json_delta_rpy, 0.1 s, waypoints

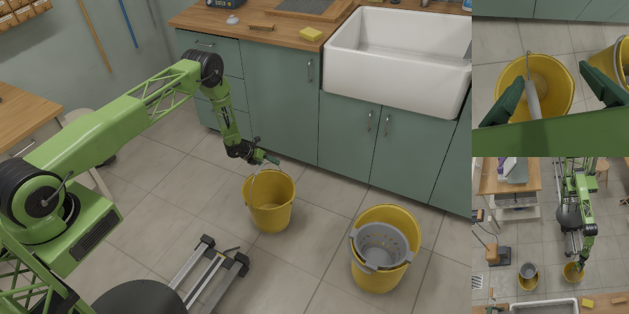R 963 -95 410, 51 -40 -76, 0 -89 46, 104. Base. Camera -73 -816 1682, 54 49 -69, 56 -82 -14

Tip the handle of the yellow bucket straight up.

{"arm": {"position": {"x": -0.5, "y": -30.8, "z": 3.9}, "rotation": {"roll": 1.3, "pitch": -0.9, "yaw": 0.6}}, "base": {"forward": 0.0, "left": -0.1, "turn_left": 0.0}}
